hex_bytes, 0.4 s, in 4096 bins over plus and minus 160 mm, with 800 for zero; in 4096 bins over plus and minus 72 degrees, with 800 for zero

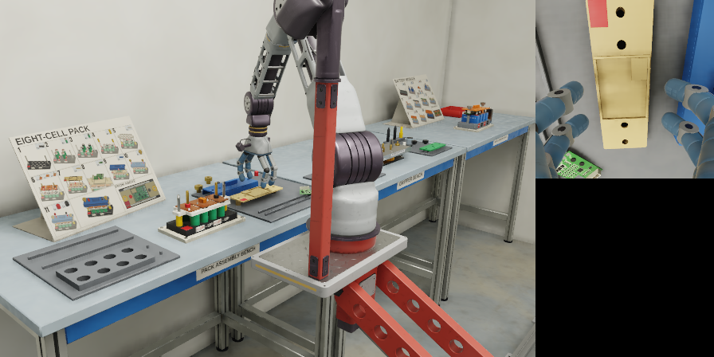R -30 496 1637, -2 100 2, -74 -3 67, 75, tips 18 -46 146, 18 46 147, -18 45 146, -18 -46 146. Base. Camera 1430, 0 29 96, 100 -1 0

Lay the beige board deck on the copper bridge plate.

7FE7ED8CB81A8057F3651800800800800800800800800800800800800800800800
